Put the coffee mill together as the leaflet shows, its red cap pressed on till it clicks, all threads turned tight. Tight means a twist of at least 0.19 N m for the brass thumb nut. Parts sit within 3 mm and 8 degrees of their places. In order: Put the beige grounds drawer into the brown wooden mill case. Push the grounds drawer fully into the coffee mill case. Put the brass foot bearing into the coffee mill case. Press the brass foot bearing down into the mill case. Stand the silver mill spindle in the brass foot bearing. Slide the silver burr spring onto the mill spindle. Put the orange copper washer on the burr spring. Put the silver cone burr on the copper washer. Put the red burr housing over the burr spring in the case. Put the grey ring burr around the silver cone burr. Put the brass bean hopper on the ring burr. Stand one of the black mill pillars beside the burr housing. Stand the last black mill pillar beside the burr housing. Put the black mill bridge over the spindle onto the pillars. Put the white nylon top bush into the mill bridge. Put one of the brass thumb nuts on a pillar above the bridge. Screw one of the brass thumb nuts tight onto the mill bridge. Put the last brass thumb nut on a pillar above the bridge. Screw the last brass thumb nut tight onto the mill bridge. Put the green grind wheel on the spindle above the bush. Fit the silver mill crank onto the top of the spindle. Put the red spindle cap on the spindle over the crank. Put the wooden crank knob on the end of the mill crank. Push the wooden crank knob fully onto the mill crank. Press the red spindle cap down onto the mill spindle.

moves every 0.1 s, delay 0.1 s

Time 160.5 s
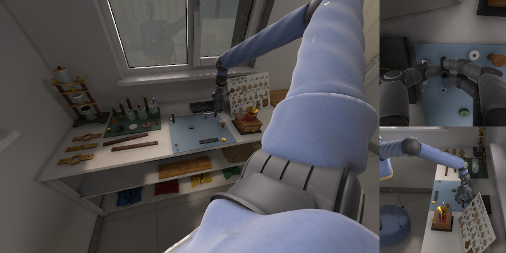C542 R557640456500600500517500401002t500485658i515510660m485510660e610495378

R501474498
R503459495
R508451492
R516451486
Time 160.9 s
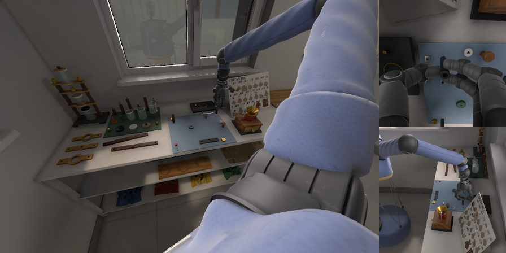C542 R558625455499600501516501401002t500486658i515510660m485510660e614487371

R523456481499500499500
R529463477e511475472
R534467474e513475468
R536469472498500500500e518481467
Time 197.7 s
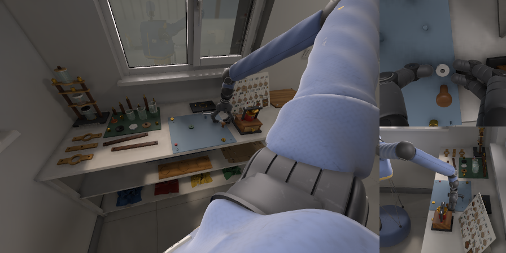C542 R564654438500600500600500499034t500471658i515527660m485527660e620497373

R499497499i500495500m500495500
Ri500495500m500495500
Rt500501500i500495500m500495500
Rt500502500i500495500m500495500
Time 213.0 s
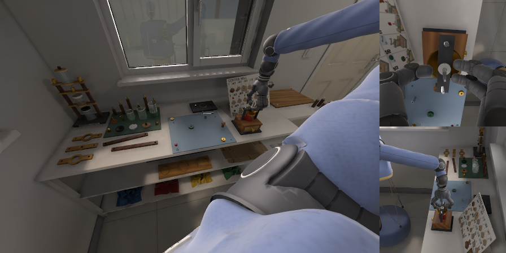C542 R609614428499600500517500401036t500470658i515528660m485528660e648485334

R498474497
R494464495
R487467489
R474487479
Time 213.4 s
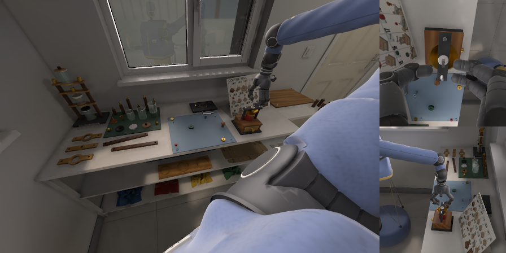C542 R606601426500600500516500401036t500470658i515528660m485528660e646478329

R463508472
R460517469500500500500
R460517469
R460515469
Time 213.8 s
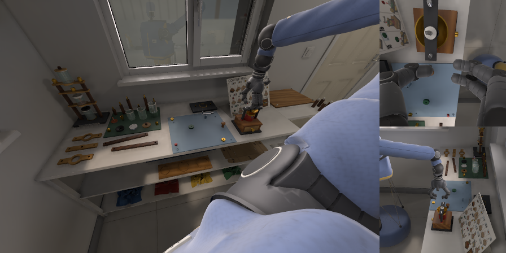C542 R590607414500600501516500401036t500470658i515528660m485528660e648481329

R460516468
R461517469
R462521470
R464526472
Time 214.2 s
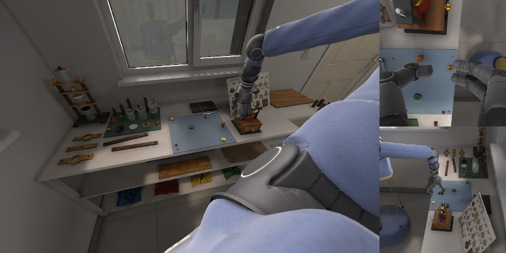C542 R573615402500600501516500401036t500470658i515528660m485528660e648486335

R468533475500500500500
R475539480
R481541485
R488541489
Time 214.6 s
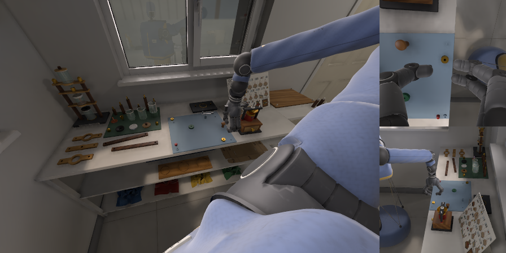C542 R562632393501600500517500401036t500470658i515528660m485528660e647499348

R493536493
R497526496
R499515498
R500505498
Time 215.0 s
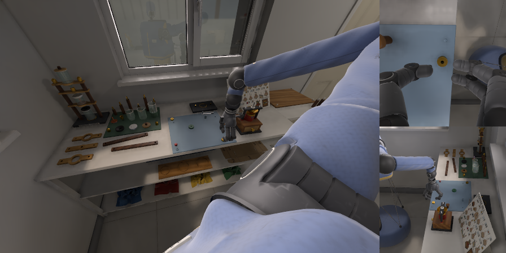C542 R560644392500600500517500401036t500470658i515528660m485528660e647508353

R500500498
hold
hold
hold
R500507500
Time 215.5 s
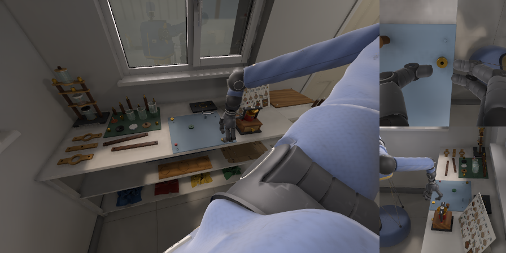C542 R560645392500600501517500401036t500470658i515528660m485528660e647508354

R500515501
R500519501
R500517501
R499512499
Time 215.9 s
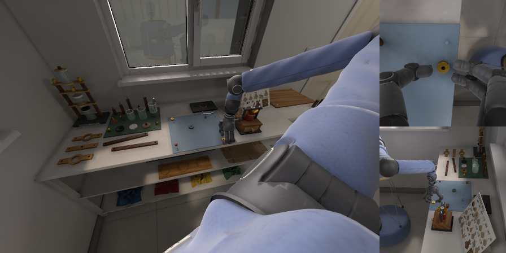C542 R560653392500600500517500401036t500470658i515528660m485528660e647514357

R499506498
R499502498
hold
hold
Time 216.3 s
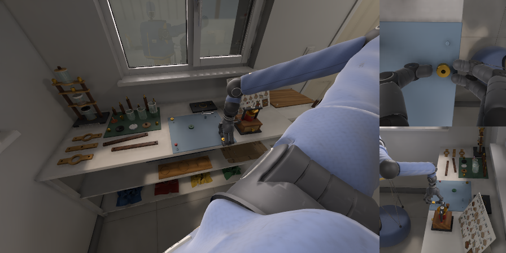C542 R560654392501600500517500401035t500470658i515528660m485528660e647516358

Rt500503500i500496500m500496500
R500500499500500501500t500504500m500495500
Ri500495500
Rt500503500i500496500m500496500
Rt500503501i500496501m500496501
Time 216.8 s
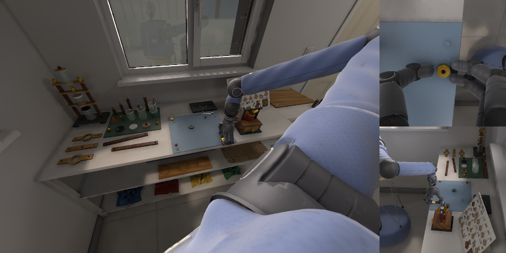C542 R560655393500600500517500401028t500473658i515524659m485523660e647515357

Ri500496501m500496501
Rt500504500i500496500m500495500
Rt500504500i500495500m500495500
Rt500504500i500495500m500495500
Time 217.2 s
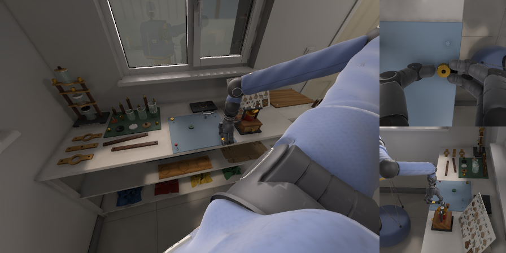C542 R560654393500600500517501401020t500476659i515520660m485519660e647515357

Rt500504500i500495500m500495500
Rt500499500i500495500m500500499
Rt500500499i500499500m500499500
Rt500502499i500499499m500498499
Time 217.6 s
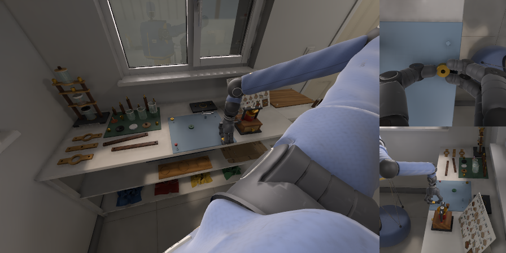C542 R560654393500600500517500401016t500478659i515515660m485516660e647515357

Rt500505498i500499499m500496499
Ri500498499m500496498
Ri500497499
Rt500505499i500496499m500495499
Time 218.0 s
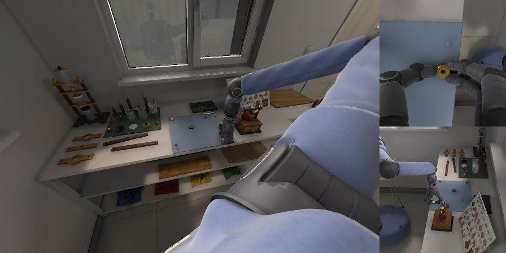C542 R560655393500600500517500401014t500479658i515515660m485516660e647515357

hold
Rm500495498
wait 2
R499496499
R500490499
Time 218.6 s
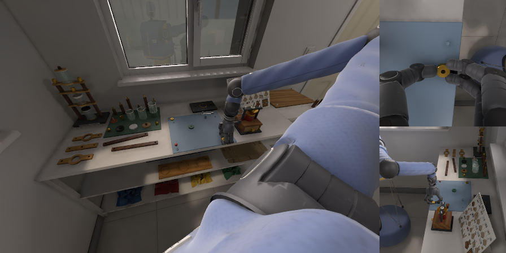C542 R560654393500600500517500401014t500479658i515515660m485516660e647515357

R501478500500499500500
R503466502500498500500
R509458507500497499500
R515455513499496499500
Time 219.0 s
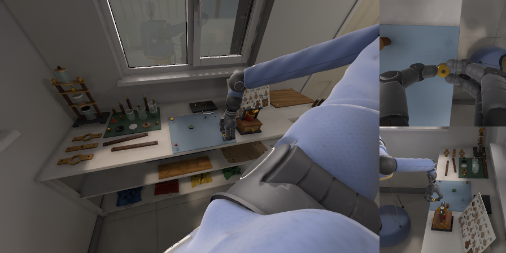C542 R561644393500600500519500402014t500479659i515515660m485516660e647509353

R521458519499495500500
R526463524499494500500
R529466526499494500500
R530469526499494500500
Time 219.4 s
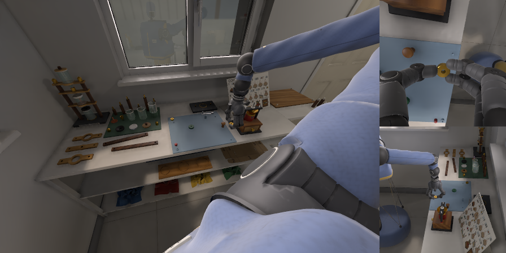C542 R573626404500600498527498404014t500479659i515515660m485516660e647492342

R531469527500494500500
R531468528500494499500
R531469527500494499500
R529471526500495499500
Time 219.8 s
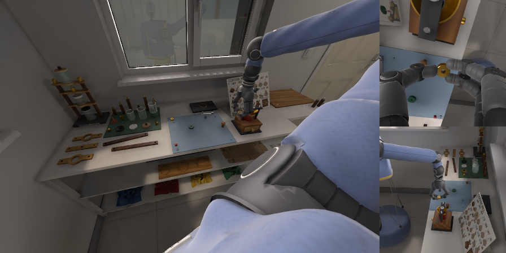C542 R586613416500600497536498407014t500479659i515515660m485516660e646484336

R528475525500496499500
R525483521500497500500
R516498513501497500500
R507508505
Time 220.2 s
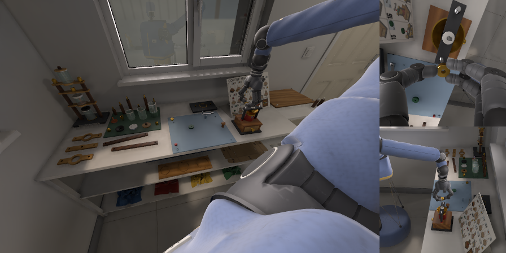C542 R597606425500600497541497409014t500479659i515515660m485516660e644480336

R501508500
hold
hold
hold
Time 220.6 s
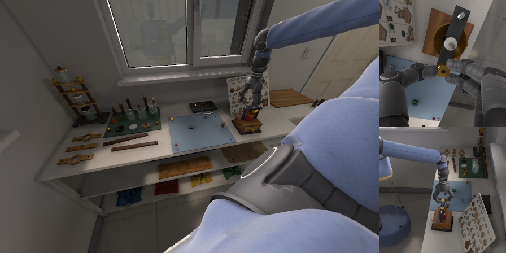C542 R597609426501600498541498409014t500479659i515515660m485516660e644481336

R500498498500500499500
R499500498498500498500
R498501499497500498500
R499503499
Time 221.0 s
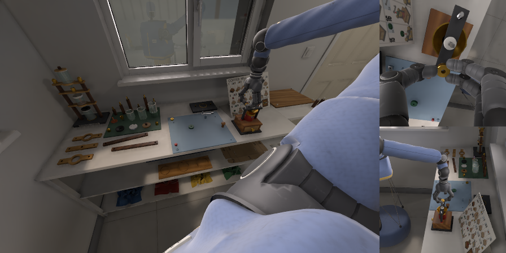C542 R597609426503600495541495409014t500479659i515515660m485516660e642481339

R500503499
R500503498500500500500
R500503498
R500503498
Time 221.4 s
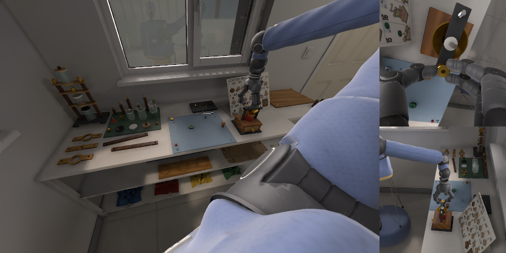C542 R597612425503600495541494409014t500479659i515515660m485516660e642482340

R500503499
R500503499
R500503499
Rt500503499i500495497
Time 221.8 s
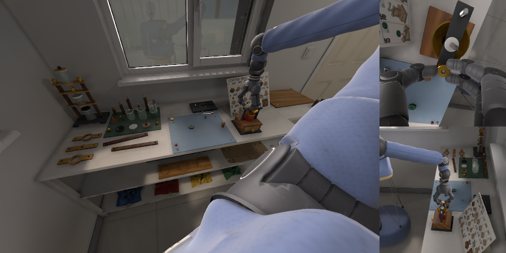C542 R597614426503600495541494409013t500480658i515515660m485516660e642483341

R500498498
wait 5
Ri500496498m500496498
Rt500501500i500499499m500498499
R499498498t500499500i500501500m500501500
Rt500498500i500502500m500502500
Rt500497500i500503500m500503500
Rt500496500i500504500m500504500
